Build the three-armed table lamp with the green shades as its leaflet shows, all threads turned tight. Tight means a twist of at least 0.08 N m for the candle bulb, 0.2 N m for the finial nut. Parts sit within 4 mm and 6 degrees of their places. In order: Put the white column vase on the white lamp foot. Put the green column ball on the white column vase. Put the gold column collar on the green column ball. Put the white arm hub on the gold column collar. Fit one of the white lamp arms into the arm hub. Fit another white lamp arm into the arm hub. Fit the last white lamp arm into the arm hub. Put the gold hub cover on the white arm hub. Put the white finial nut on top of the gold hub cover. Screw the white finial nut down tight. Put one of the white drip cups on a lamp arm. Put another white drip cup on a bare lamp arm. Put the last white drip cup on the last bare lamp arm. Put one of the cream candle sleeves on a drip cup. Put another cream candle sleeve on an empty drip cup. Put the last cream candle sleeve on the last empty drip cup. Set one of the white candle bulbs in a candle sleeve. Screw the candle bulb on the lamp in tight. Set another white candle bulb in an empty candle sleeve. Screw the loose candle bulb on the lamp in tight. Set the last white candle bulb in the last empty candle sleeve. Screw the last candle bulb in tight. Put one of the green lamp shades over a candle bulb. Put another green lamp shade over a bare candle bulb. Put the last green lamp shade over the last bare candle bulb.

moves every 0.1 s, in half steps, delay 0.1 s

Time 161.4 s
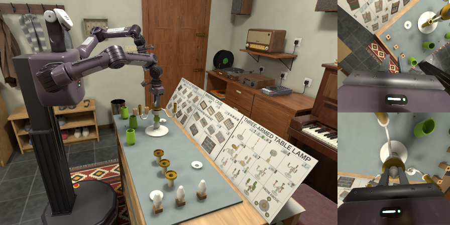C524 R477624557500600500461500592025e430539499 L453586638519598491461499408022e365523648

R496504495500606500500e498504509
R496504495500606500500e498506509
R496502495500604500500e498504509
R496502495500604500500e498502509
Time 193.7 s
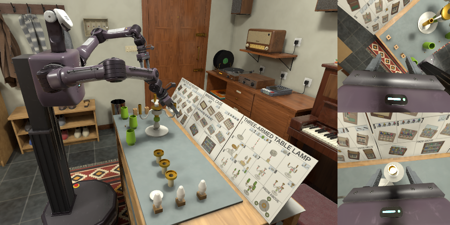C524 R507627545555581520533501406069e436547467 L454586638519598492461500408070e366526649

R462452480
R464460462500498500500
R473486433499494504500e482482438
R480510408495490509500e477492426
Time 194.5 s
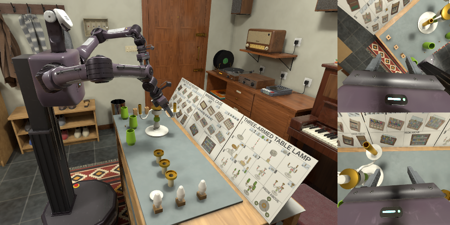C524 R496622518544587523545501411077e425543439 L454586638519598492460500408070e366526649

R483526401493482512500e468504450
R483528401492482514500e471500459
R483528401492482514500e474504465
R485530399491482511500e475506468
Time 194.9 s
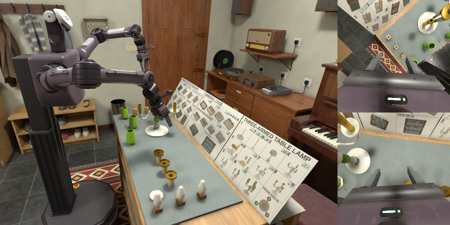C524 R493628496532592523557501418077e418545428 L454586638519598492461500408070e366525649

R486530401490482510500e480504477
R486530401490482510500e483512479
R486530401490482510500e486518482
R483534401489484511500e491516488
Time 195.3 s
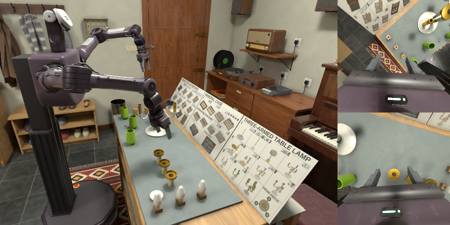C524 R490634474522595521568500427077e413548421 L454586638519598492461500408070e366526649

R485534402489484511500e496518492
R488534402490482510500
R488536402488482509500
R485538402487482507500e503518500
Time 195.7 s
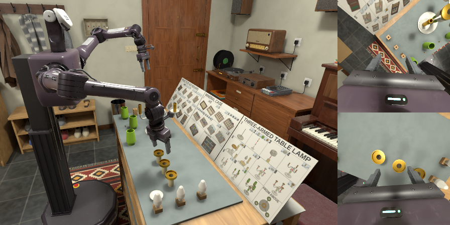C524 R488642452511598515578501437077e412551419 L454586638519598492460500408070e366525649

R487538403487482507500
R487542403487482507500
R489544407487482507500e517520514
R489546413488484506500
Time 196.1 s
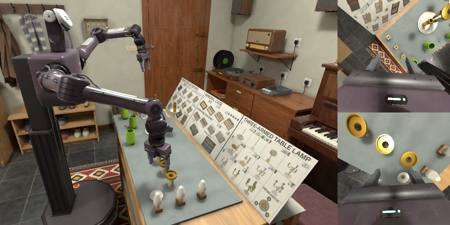C524 R485651430504600507586500448077e413556420 L454586638519598492461500408070e366526649

R491548427489486504500
R493546444492490504500e521530516
R493540467496494502500e515530514 Le508494496
R495528484
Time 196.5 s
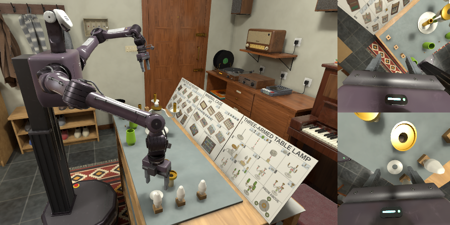C524 R484661415500600501590501457077e416562423 L454586637519598492461500408070e366526649

hold
R497504500
hold
hold
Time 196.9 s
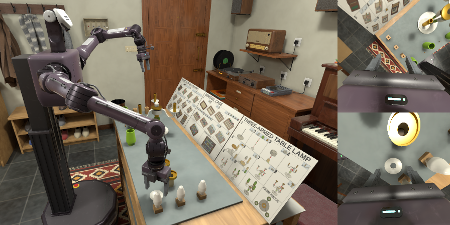C524 R484663414500600500590500457077e416563423 L454586638519598492461500408070e366525649

hold
hold
R496500505
hold
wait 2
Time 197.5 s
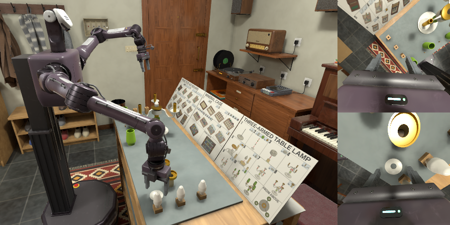C524 R484663414500600500590500457077e416562423 L454586638519598492461500408070e366525649

R497518500
R497534500
R496538502
R496532502
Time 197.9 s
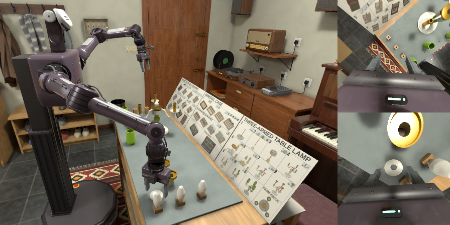C524 R484668414500600500590500457077e417565424 L454586638519598492461500408070e366525649

R497520500
hold
hold
R497500500498500499460
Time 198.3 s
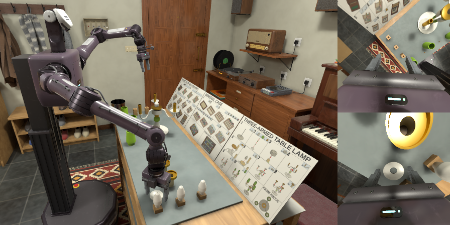C524 R484672414500600500590500457077e418567425 L454586638519598492461500408070e366525649

R497500500498500499460
R497500500500500500460
R497500500
hold
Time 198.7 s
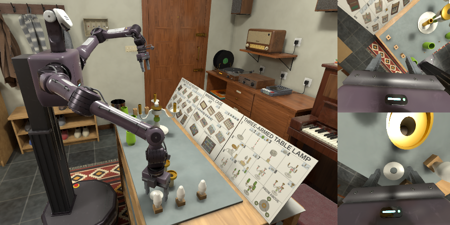C524 R484671414500600500590500457075e418567425 L454586638519598492461500408070e366525649

R496500502500500500460
R497500500500500500490
R499500502500500500490
R499498502500500500490
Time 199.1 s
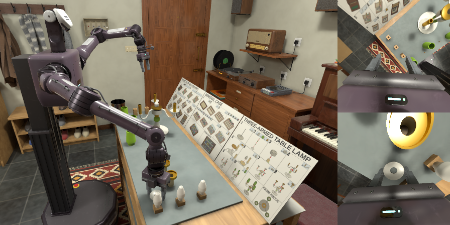C524 R483671414500600500590500457057e418567425 L454586638519598492461500408070e366525649

R497482500
R496464505
R492456519
R488456539
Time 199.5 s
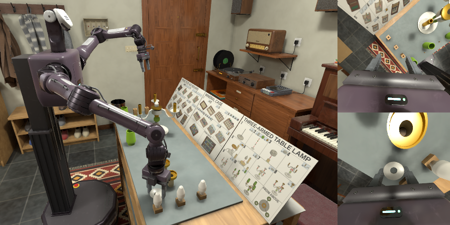C524 R483666415500600500590500457057e416563422 L454586638519598492460500408070e366525649

R482454562
R477452581
R476450590e491474493
R474452592e495476496
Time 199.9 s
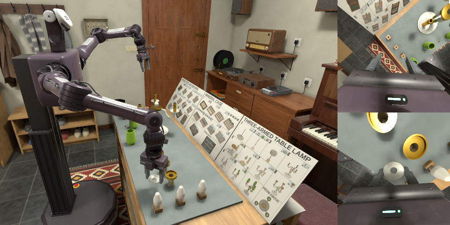C524 R480656430500600500590500457057e411558418 L454586638519598492461500408070e366525649

R474454592e504478505
R474456592
R476456593
R477456594e518472519
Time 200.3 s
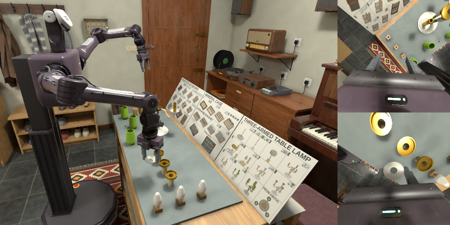C524 R474645450500600500590499457057e412554419 L454586638519598492461500408070e366526649

R475458594e523456528
R473458593e527454537
R475458594e526456538
R476458593e527458544
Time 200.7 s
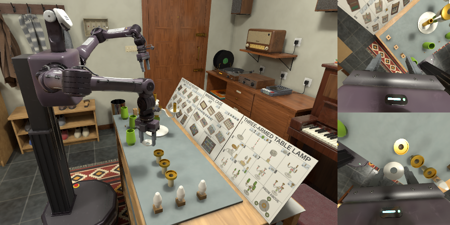C524 R469635471500600500590500457057e416545426 L454586638519598492461500408070e366525649

R476458593e527462547
R475460594e527456554
R475460594e524452560
R474460592e520450566
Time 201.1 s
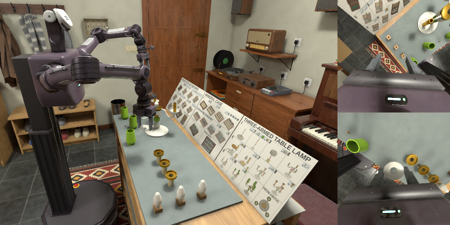C524 R464626492500600500590500457057e422535437 L454586638519598492460500408070e366525649

R474462592e517458566
R475462594e515458572
R475462594e509456576
R476464593e508466575
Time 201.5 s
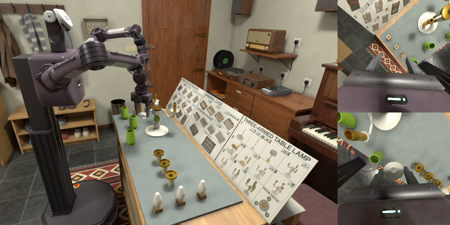C524 R459617513500600499590500457057e425526453 L454586638519598492461500408070e366525649

R476468590e510480571
R476472586e503476571
R480484568e495474565
R486496547e496486548
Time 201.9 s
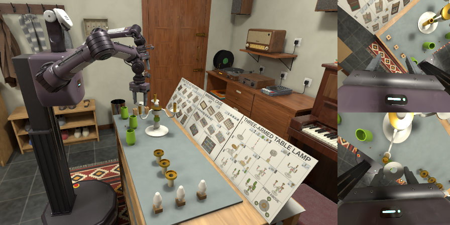C524 R454610533500600499590500457057e425520468 L454586638519598492461500408070e366525649

R492510524e503500525
R496520505
R498516496
R498508496
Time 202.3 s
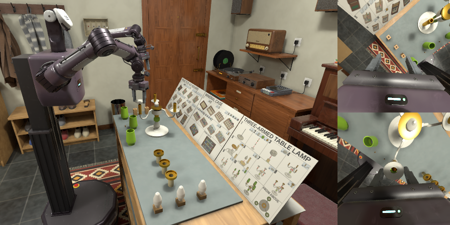C524 R452612538500600500590500457057e426521471 L454586638519598492461500408070e366525649

hold
hold
hold
hold
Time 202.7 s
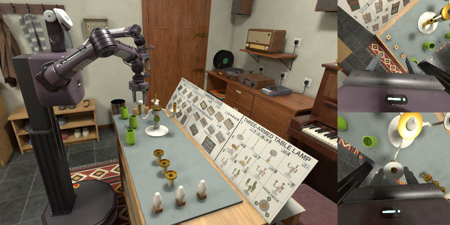C524 R452612538500600500590500457057e426521471 L454586638519598492460500408070e366525649

R499502494
R499502492
hold
hold
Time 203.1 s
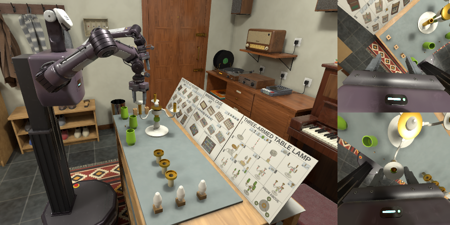C524 R453613538500600500590500457057e426521470 L454586638519598492461500408070e366525649

hold
R498502499
R498506499
R498510499
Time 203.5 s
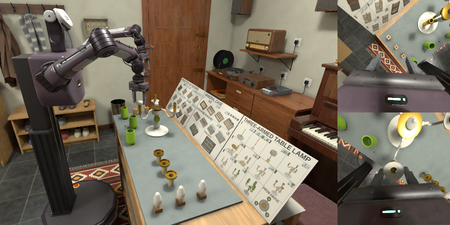C524 R453613538500600500590500457057e426521471 L454586638519598492461500408070e366525649

R497512498
R498510496
R498512496
R497512498
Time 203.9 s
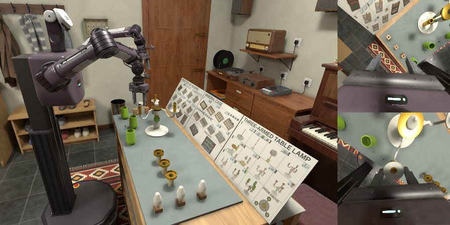C524 R453615538500600500590500457057e427523471 L454586638519598492461500408070e366525649

hold
hold
hold
R500520497
R500540497
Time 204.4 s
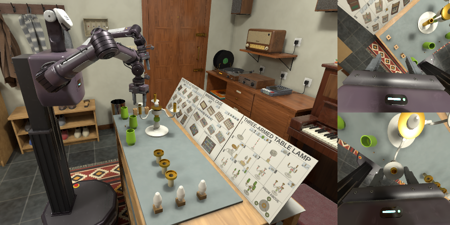C524 R453616538500600500590500457057e428524471 L454586638519598492461500408070e366525649

R498552499
R498552499
R497540498
R497526498500500500513e503508510
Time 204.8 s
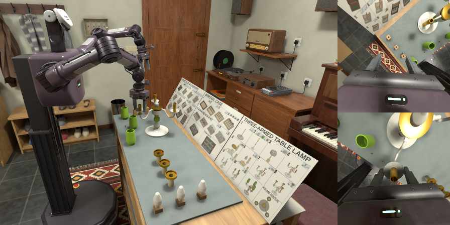C524 R453627538500600499590500457057e430529472 L454586638519598492461500408070e366525649

R497514498e500500510
hold
hold
R500502497
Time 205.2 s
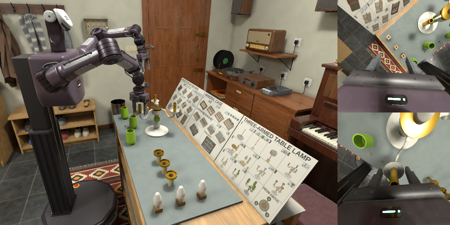C524 R452629538500600499590500457070e430529473 L454586638519598492460500408070e366525649

hold
hold
hold
hold
R498482499
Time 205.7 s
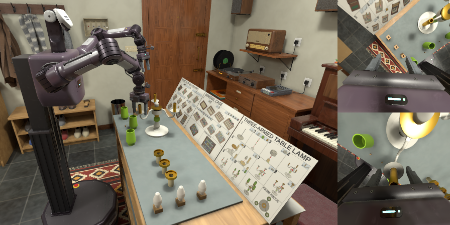C524 R453629538500600499590500457070e430529473 L454586638519598492461500408070e366525649

R498464499
R498462496
R498470496
R497482498
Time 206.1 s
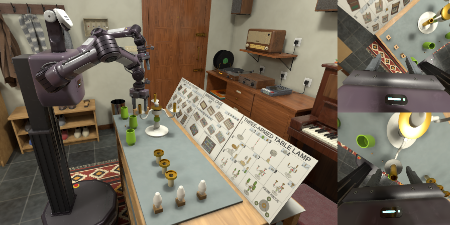C524 R453622538500600500590500457070e429526472 L454586638519598492461500408070e366525649

hold
hold
hold
hold
R497494498e499490504 L497492498e506488495
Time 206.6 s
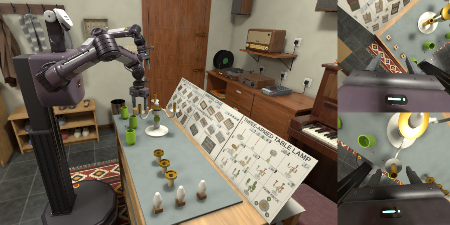C524 R453621538499600499590500457070e428526472 L454586638519598492461500408070e366525649

R497480498e499476504 L497480498e506474495
R498466496e499464504 L498466496e508462496
R498456496e498456503 L498454496e509454495
R497452498e498454503 L497448498e509452492
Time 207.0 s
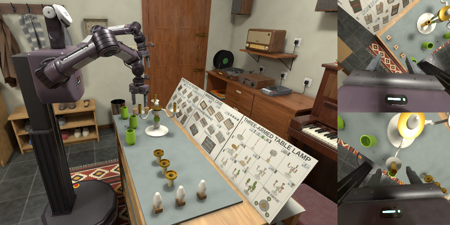C524 R453613538500600499590500457070e428518472 L454578638519598492460500408070e366518649

R497456498e499458504 L497454498e508454493
R498458499e500460503 L497458498e506456495
R498462499e500460503 L497462498e508458496
R500464497e500460503 L497464498e508458496
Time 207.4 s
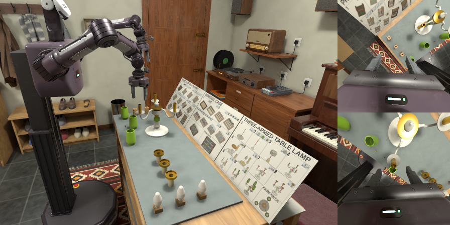C524 R453603538500600500590500457070e428509471 L454568638519598492460500408070e366509649

R498462496e499460504 L497462498e508456496
R497462498e499460504 L497462498e508456496
R497462498e499460504 L498460496e508456496
R497464498e501460506 L498462496e508458496
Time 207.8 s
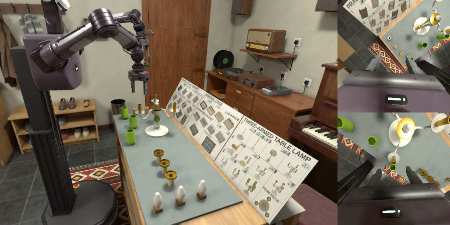C524 R453595538500600499590500457070e428500471 L454560638519598492460500408070e366500649

R497472498e504464505 L497472498e507460498
R498486496e504478505 L497486498e507474498
R500498497
hold
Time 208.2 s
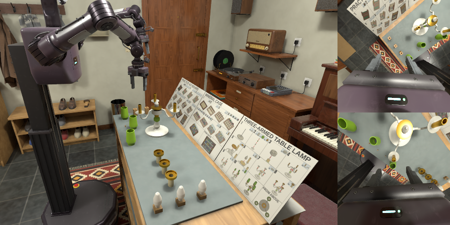C524 R453591538499600499590500457070e428495472 L454556638519598492461500408070e366495649

hold
hold
R496500495500500500506
R504506482
R513514464
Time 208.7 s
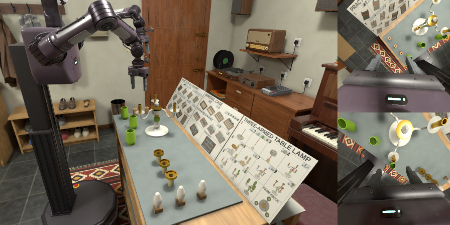C524 R453591537499600499590500457070e428495471 L454556638519598492460500408070e366495649

R521530448
R528546435
R531556431e505522464
R531562428501502498500e504524465
